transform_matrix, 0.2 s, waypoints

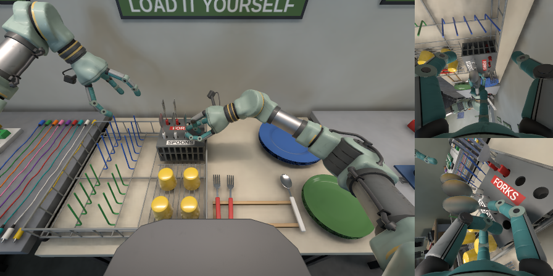R 556 69 907, 3 88 -47, 2 -47 -88, 24, tips 0 25 111, 15 8 147, -15 8 146. L 595 279 1009, 8 -42 -90, 90 42 -11, 109, tips 0 63 146, 54 -31 147, -54 -31 146. Base. Head 0 46. Camera 108 2 1330, 69 0 -72, 0 -100 0
right matrix: 0.999 0.022 0.031 0.556 -0.017 -0.474 0.880 0.069 0.034 -0.880 -0.473 0.907; gripper: 0.024; thumb: 0.000 0.025 0.111; index: 0.015 0.008 0.147; middle: -0.015 0.008 0.146
left matrix: -0.424 0.902 0.082 0.595 0.805 0.416 -0.423 0.279 -0.415 -0.113 -0.903 1.009; gripper: 0.109; thumb: 0.000 0.063 0.146; index: 0.054 -0.031 0.147; middle: -0.054 -0.031 0.146
base: 0.000 0.000 0.000
head: -0.001 0.798

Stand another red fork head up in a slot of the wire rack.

right matrix: 0.986 -0.157 0.060 0.548 -0.139 -0.560 0.817 0.028 -0.094 -0.814 -0.573 0.919; gripper: 0.023; thumb: 0.000 0.025 0.110; index: 0.015 0.008 0.146
left matrix: -0.423 0.902 0.082 0.594 0.805 0.416 -0.422 0.278 -0.415 -0.112 -0.903 1.009; gripper: 0.110; index: 0.053 -0.031 0.147; middle: -0.054 -0.032 0.147
